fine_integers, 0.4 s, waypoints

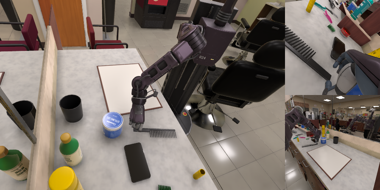R 560 -354 28, 3 -1 -100, 99 14 2, 22, tips 13 14 92, 14 60 91, 5 37 62, -8 34 55, -18 33 50. Camera 939 -402 622, -70 6 -71, -8 98 17
55966,-35427,2841,20379,23547,101,2219,1311,1370,9181,1401,6034,9107,477,3664,6221,-847,3367,5527,-1805,3285,5015

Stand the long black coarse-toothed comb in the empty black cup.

56555,-35514,-581,20533,23724,-44,1980,1356,1669,8983,1398,6270,9153,450,3659,6243,-846,3300,5542,-1791,3329,4975
